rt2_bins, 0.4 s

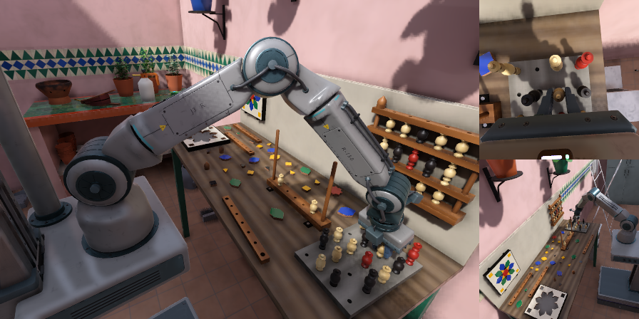R 615 -343 53, 34 -4 -94, -12 -99 0, 22. Base. Camera 48 -505 564, 50 73 -48, 83 -56 1

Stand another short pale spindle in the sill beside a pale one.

0 120 147 181 128 128 164 254 128 128 128
